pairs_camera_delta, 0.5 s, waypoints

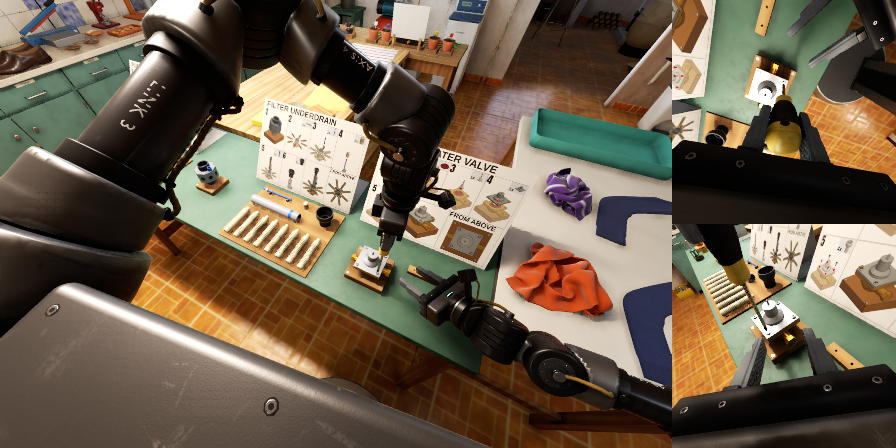R 189 131 625, -50 -33 80, 83 -43 34, 46. L 117 32 569, 0 62 79, -33 74 -58, 33. Base. Camera 706, 0 -62 -79

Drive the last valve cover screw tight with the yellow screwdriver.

R: position x=+0 y=+0 z=+0 | L: position x=-1 y=-2 z=+1 rotation rx=+0.0 ry=-42.3 rz=-54.2 grip=-32 | base forward=+0 left=+0 turn_left=+0.0
